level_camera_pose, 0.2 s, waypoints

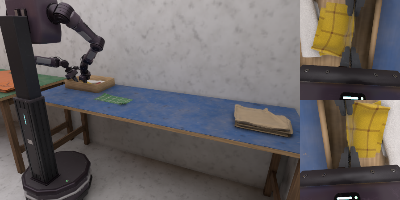R -602 523 1841, -16 90 40, 39 -32 87, 3. L -688 521 1879, 41 90 16, -38 33 -86, 2. Base. Camera 576, 0 35 94, 100 0 0
R349631710484590540539468587003 L328630720541590516462533414002 B500500500

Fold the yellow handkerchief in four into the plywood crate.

R349631710484590540539469587005 L328631720541590515462532413000
